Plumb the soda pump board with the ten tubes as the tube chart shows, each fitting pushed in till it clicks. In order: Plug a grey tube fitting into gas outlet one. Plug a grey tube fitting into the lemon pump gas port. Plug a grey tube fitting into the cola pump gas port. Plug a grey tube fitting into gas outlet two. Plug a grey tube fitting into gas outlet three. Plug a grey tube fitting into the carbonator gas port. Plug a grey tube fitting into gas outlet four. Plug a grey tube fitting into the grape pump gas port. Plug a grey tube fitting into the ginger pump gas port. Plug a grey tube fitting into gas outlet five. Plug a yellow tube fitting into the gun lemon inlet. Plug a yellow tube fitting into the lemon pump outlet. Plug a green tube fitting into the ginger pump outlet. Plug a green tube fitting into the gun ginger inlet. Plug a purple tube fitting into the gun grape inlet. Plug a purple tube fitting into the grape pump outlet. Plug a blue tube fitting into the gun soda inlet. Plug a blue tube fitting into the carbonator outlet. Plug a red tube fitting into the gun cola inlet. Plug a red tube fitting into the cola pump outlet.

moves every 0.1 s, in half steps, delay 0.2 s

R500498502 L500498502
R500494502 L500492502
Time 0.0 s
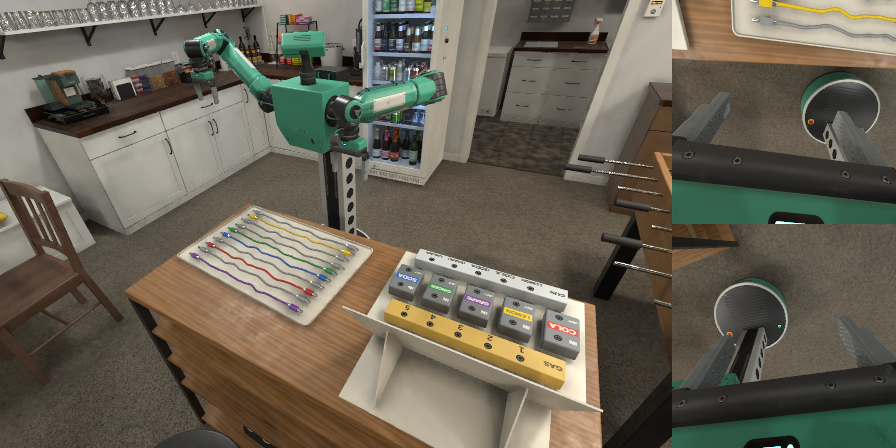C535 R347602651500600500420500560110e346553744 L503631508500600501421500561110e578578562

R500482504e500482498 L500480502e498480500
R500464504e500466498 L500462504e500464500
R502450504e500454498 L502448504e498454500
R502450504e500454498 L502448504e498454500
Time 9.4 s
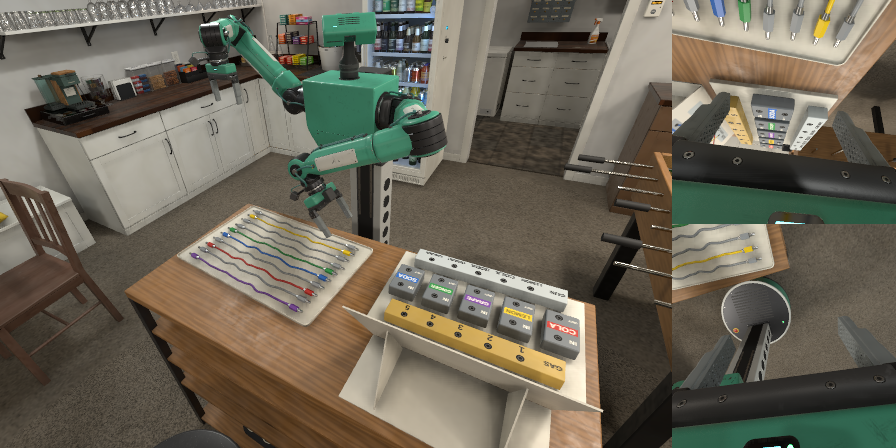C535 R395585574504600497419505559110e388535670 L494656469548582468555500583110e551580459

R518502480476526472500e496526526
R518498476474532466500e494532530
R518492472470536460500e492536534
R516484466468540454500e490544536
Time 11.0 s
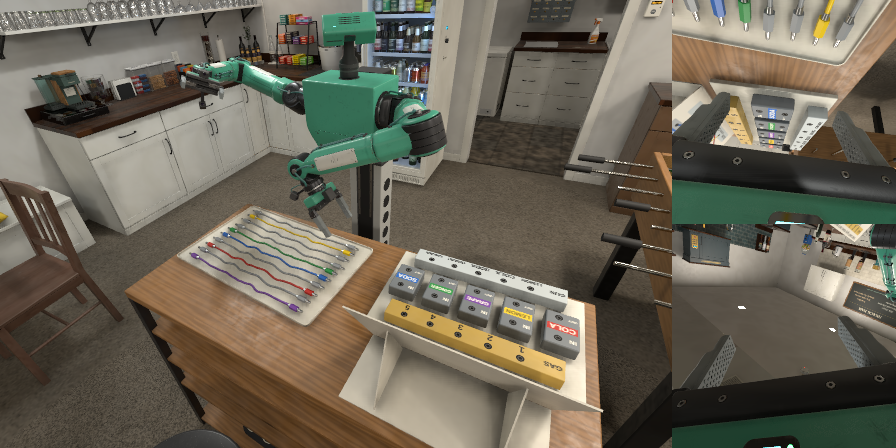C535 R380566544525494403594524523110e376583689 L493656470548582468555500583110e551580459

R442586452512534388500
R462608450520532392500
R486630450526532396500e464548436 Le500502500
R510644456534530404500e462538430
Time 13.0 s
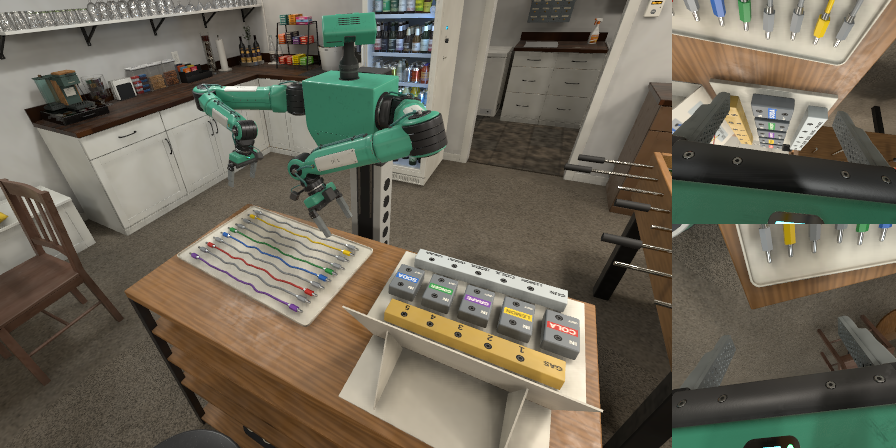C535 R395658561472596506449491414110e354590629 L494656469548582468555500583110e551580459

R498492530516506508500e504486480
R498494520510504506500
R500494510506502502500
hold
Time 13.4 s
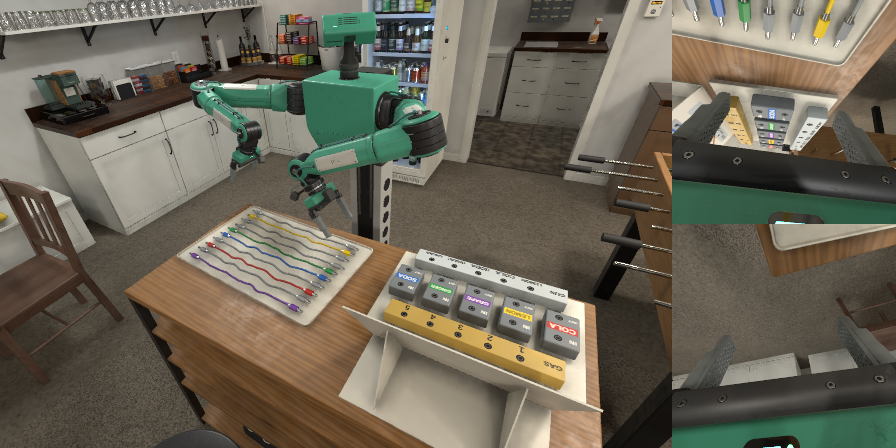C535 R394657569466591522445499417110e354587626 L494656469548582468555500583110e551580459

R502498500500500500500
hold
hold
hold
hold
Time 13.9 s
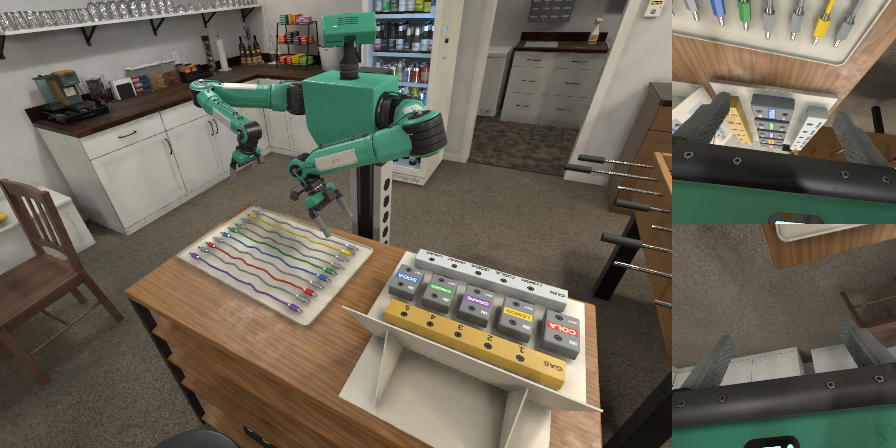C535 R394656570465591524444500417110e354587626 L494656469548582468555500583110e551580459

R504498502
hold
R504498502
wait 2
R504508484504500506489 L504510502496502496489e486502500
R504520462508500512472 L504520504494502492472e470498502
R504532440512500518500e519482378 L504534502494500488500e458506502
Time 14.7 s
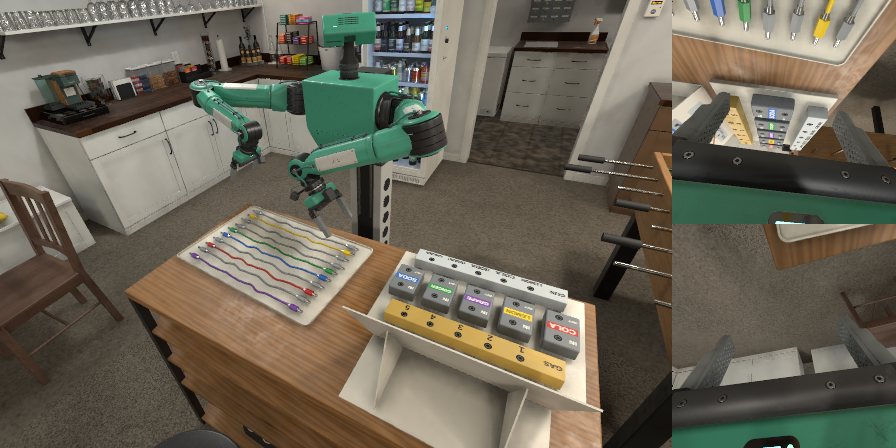C535 R395657569464590524444500417099e354587623 L494657470548581467556500583099e550580459

R504540430514500522484e529484362 L502540500492500486484
R506542426514500524500e539504360 L504544502490500486500
R510544428514500524486e547510364 L504546504490500486486
R510544430514498524500e553516374 L502546504490500486500
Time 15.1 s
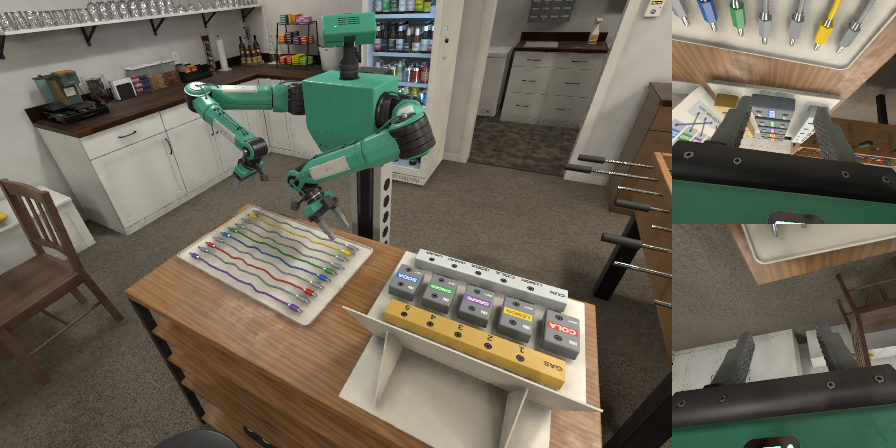C535 R395666555452581534444501417066e360586596 L494665470556574463556500583066e541582460

R508546432512498524493e556532390 L502546502490500486493
R508546440512500520500e554538408 L500546498492500488500
R506540450510500516500e554524420 L500540498492500490500
R504530464508498514500e544514440 L502530500494500492500
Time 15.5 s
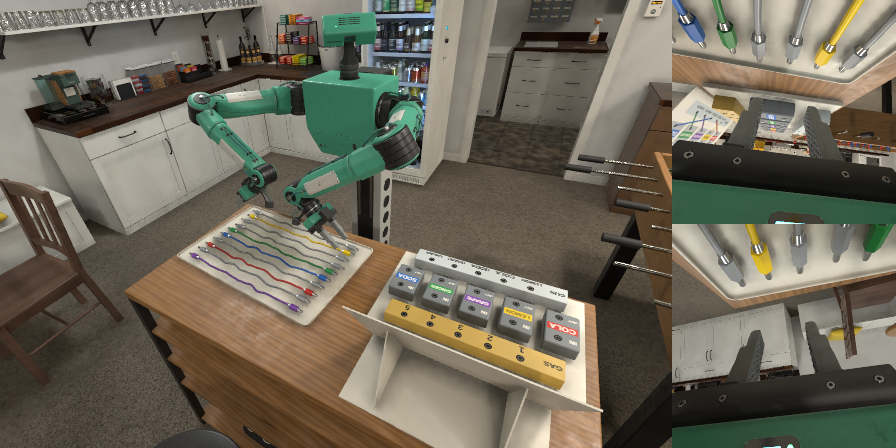C535 R397676540439568541444500417045e371591572 L494676470563566458556500583045e532590461

R504522478504498510500 L502522500496502494500
R502512490 L502512502
hold
hold
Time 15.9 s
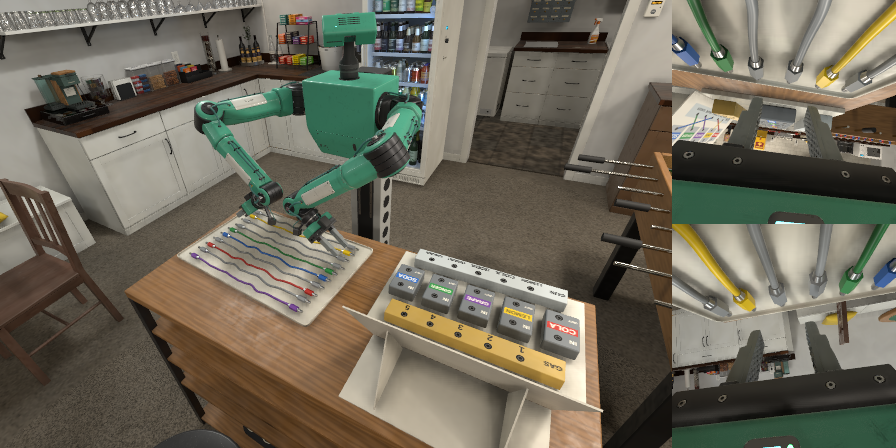C535 R397681534434561544444500417045e377594563 L494681469565561455556500583045e527594462

R502498502500500500500
R502500502500500500489 L500500502500500500489
R504508502 L500508504
R504518502500500500485 L500518506500498502485
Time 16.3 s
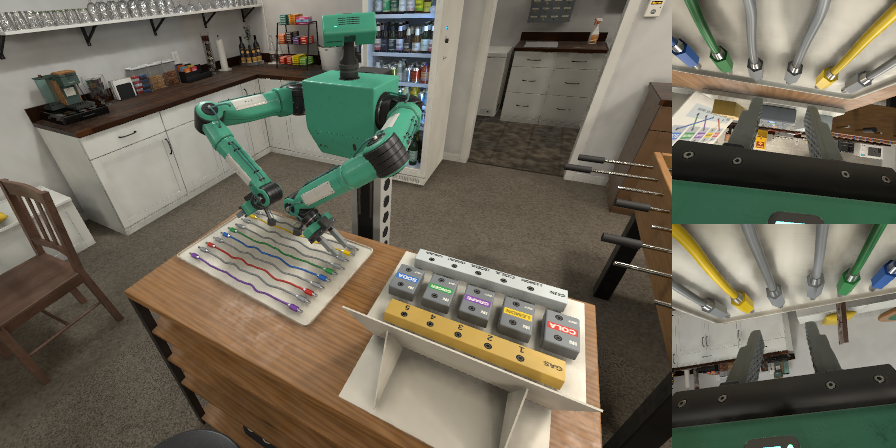C535 R397681534434561544444500417041e377594563 L494681469565561455556500583041e527594462

R504530502 L500526506
R504534502 L500530506
R502532502 L500530504
R502526502 L500524504
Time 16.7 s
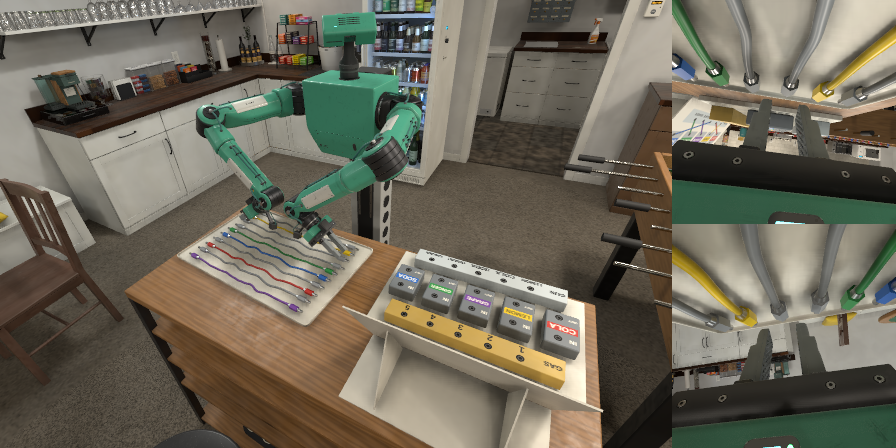C535 R398687534434561544444500417026e379598561 L494686470565562456556500583026e526598462

R502516502 L500514502
R502508502 L500508502
hold
R500502502
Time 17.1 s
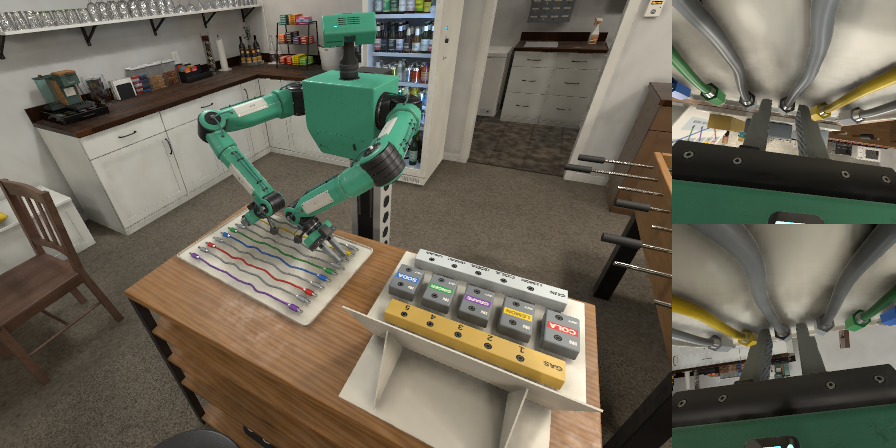C535 R398691534434561544444500417026e379601561 L494690470565562456556500583026e525600462

R500502502500500500474 L500498502500500500474
hold
hold
hold
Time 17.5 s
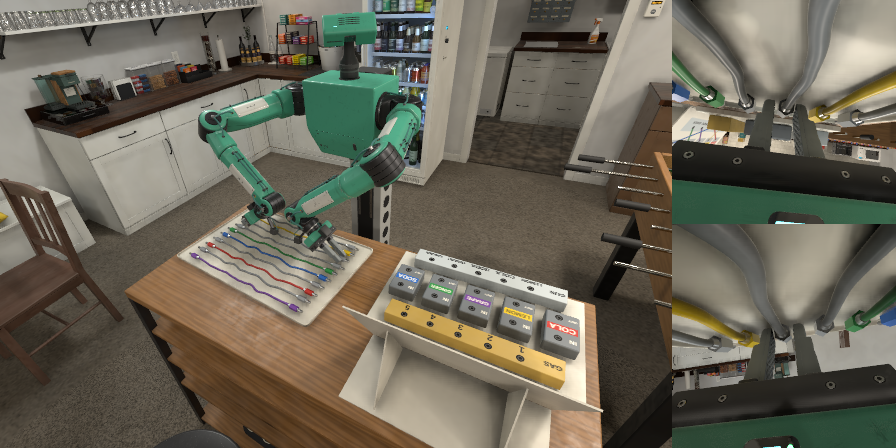C535 R398691534434561544444500417014e379601561 L494691470565562456556500583014e525601462

hold
hold
hold
hold
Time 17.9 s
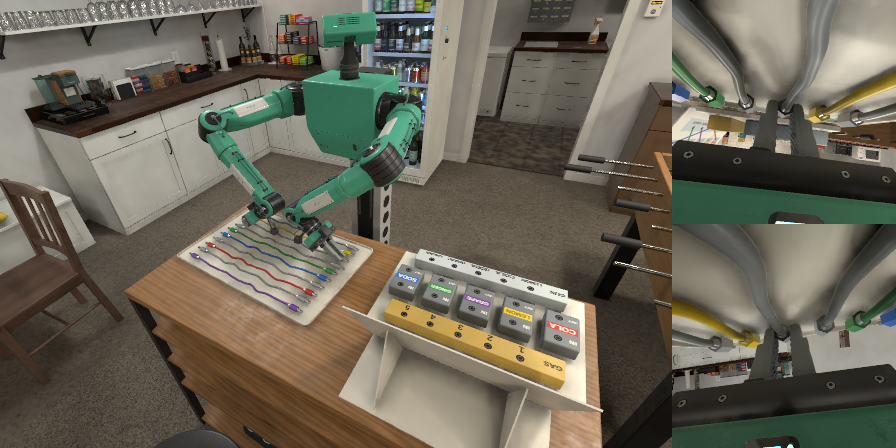C535 R398691534434561544444500417014e379601561 L494691470565562456556500583014e525601462

hold
hold
R508482508496504494500 L490478494502502506500
R514462514492512488500 L478458484506504510500
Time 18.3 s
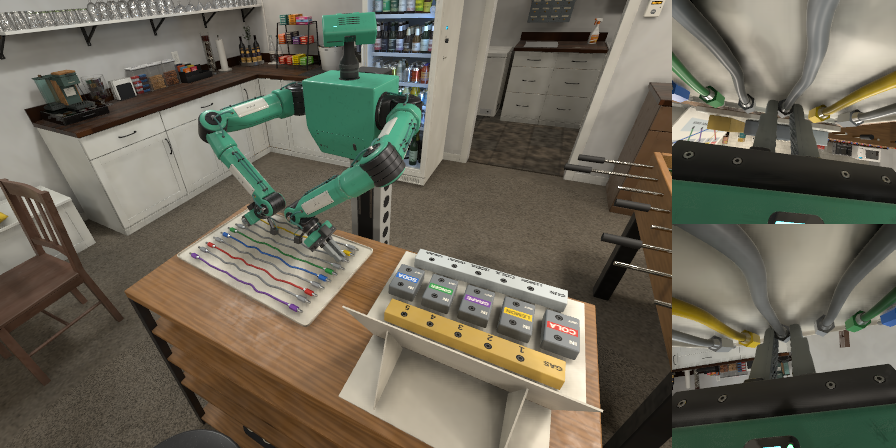C535 R398691534434561544444500417014e379601561 L494691470565562456556500583014e525601462

R520448518486518482500 L464446474512504516500
R524450520484522480500e466466542 L456450468514506520500e528456494
R526458516482524480500 L450456464514506524500
R524466512482526480500 L448464464516506524500
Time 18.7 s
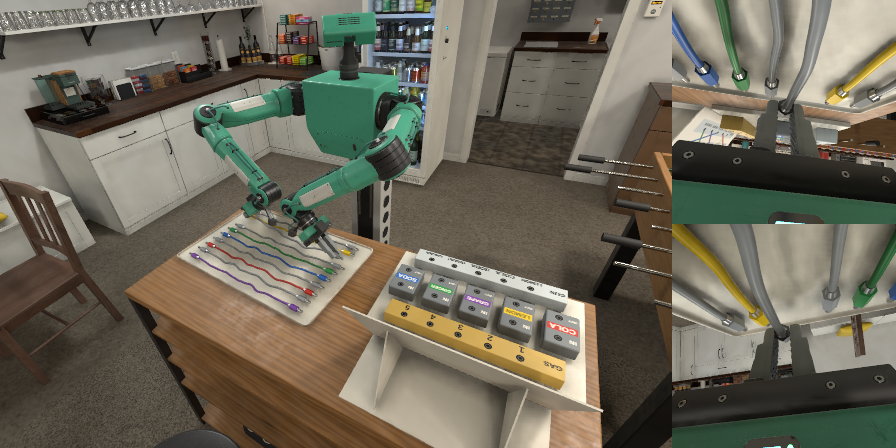C535 R402682537447572545435500424014e373595568 L486681465557571459558500581014e530593461

R524472510482526480500 L448470464516506522500
R524474508480524482500 L446474464516508522500
R524478506478524482500 L444478468516508522500
R524480504478524482500 L444480470516506522500
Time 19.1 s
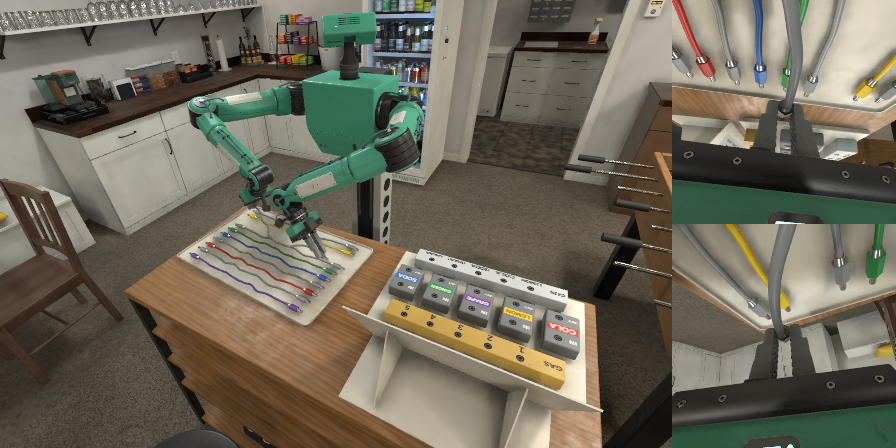C535 R407676539466584542422500437014e367592578 L475675457543584467562500579014e535589460

R524482500478524484500 L444480474516506522500e500500500
R528482494478524486500 L444480476516506522500e498502500
R530482490476524488500 L442480482516508522500e494508500
R530482486476524488500 L440482488516508522500e486510502
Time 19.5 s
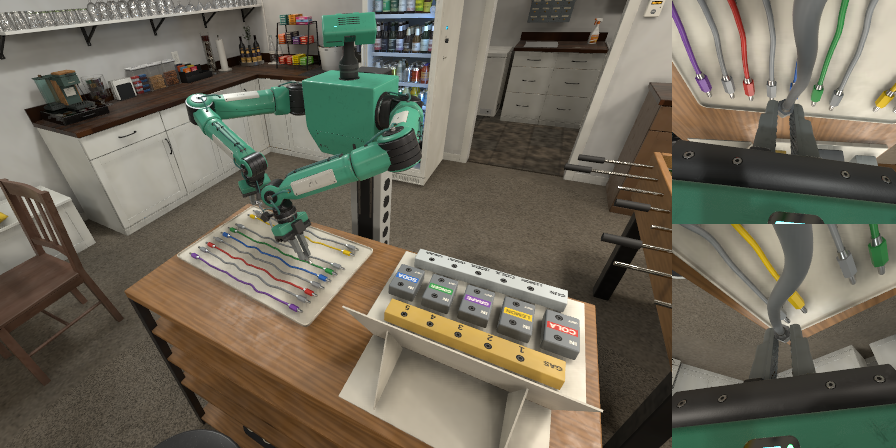C535 R412672539483593532412500452014e362592587 L462671452528593476565500576014e535589460

R528482482476524488500 L440484494516506522500
R528482476474524490500 L440482496518506520500
R528482472474524492500 L442480500518506520500
R528482470474524492500e498498508 L444480504518506520500
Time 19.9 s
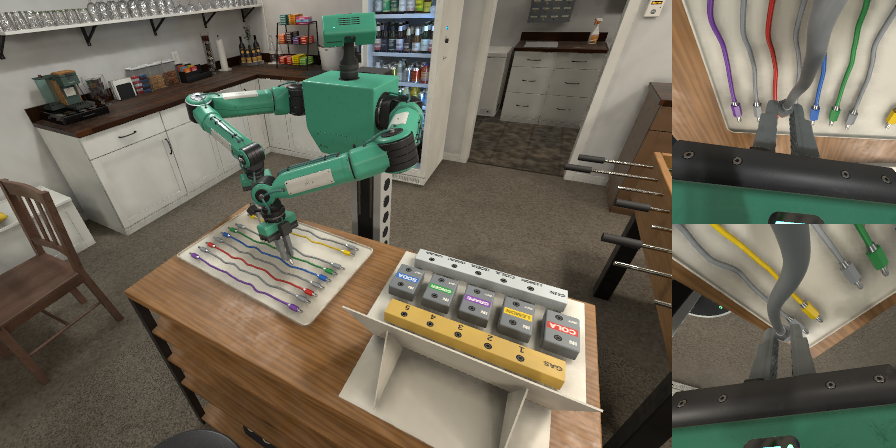C535 R418668534495599516405500468014e360592593 L449667450513598488569500572014e533591460

R526480466472524492500e498496508 L446480508518506522500
R524480462472524494500 L448482512518506520500
R522482460472524496500 L448482516518506520500
R520482456472524498500 L450482518520508520500
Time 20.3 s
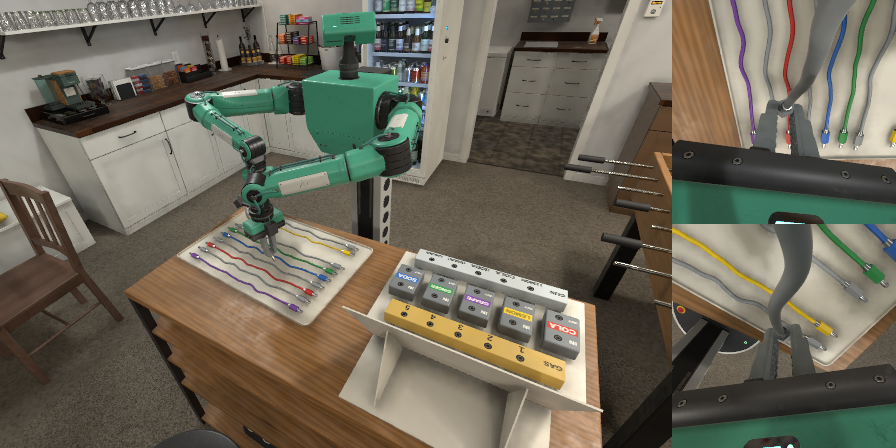C535 R423665527501600497401501486014e359591595 L437664451498600502572500569014e530594461

R516482454472524498500 L456482518520508520500
R514480452472524500500 L458480520520506520500
R512480450472524502500 L460480524520506518500
R508480450472524502500 L464480528520506518500
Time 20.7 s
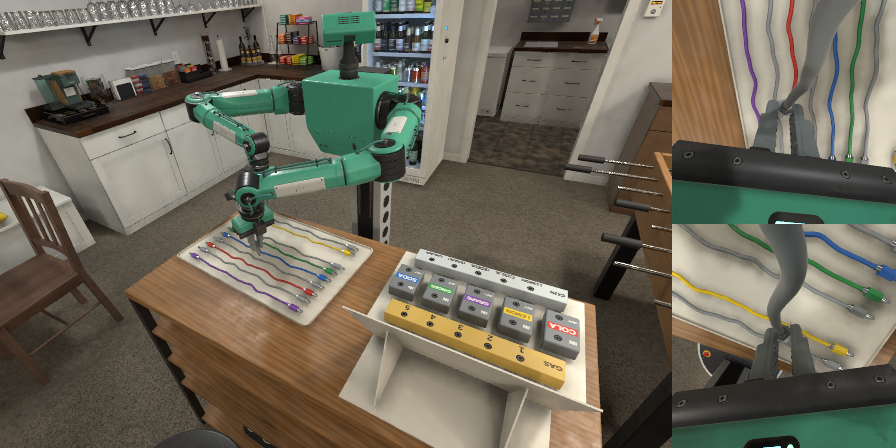C535 R426661517500597477400501504014e360592593 L427660455485597517576500566014e527599462

R504480448472524504500 L468482528520506518500e484516504
R502480446472524504500e512500470 L470482528520506518500
R498480444474524506500 L474478530520506518500e488522504
R494478446474524508500 L478480532520506518500
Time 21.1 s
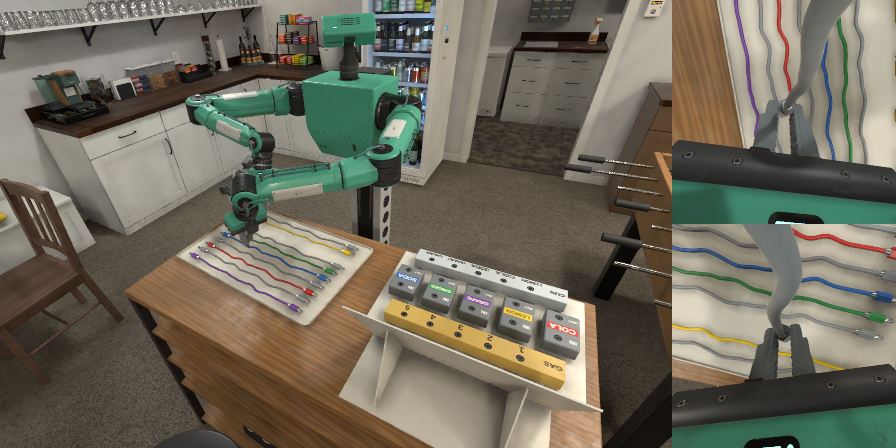C535 R427657505492591459402501521014e362593589 L419656460475591532579500562014e525602462

R492486452476522508500 L484488528520506516500
R490482456478520508500e516502470 L486482524518504514500
R492488468484514506500 L492488520512504510500
R494490480490510504500 L498492516508502506500
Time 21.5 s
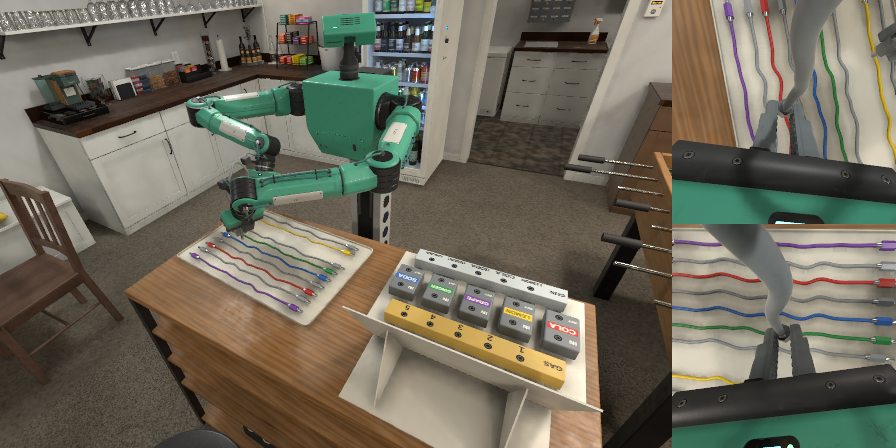C535 R425654494480582446407501537014e365594582 L415653466466582546581500559014e525607463

R498494492494506502500 L500494510
L500496504502500502500
hold
hold
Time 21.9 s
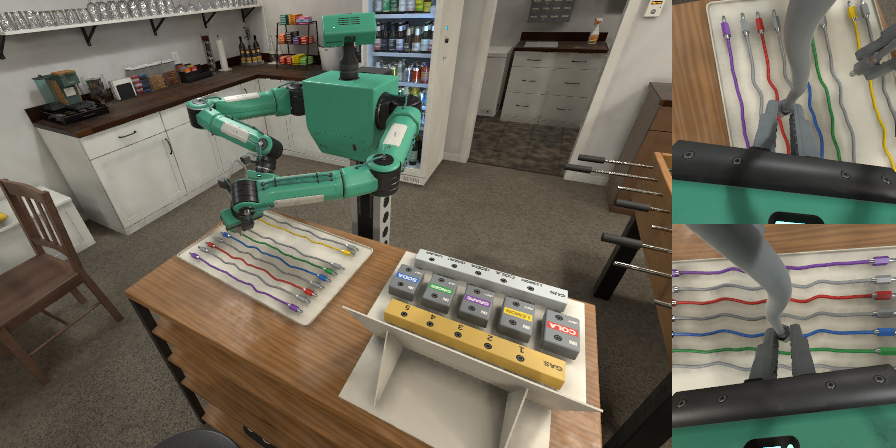C535 R424652492475579443409502542014e366594580 L414652468464579550581500558014e525609463

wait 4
B500503500
B499509500
B499516501
R506498498 B499522501
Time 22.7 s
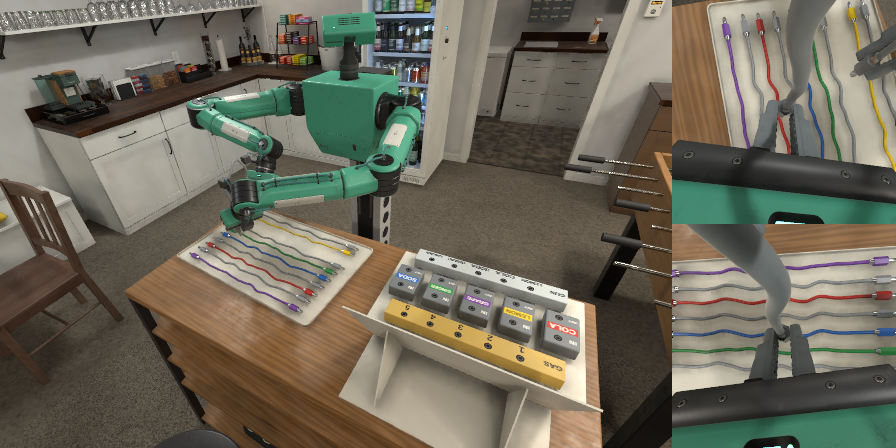C535 R424653491476579443409502541014e367594579 L415652467464579550581500558014e526609462

B499527502
B498533502
B498538502
B497544502
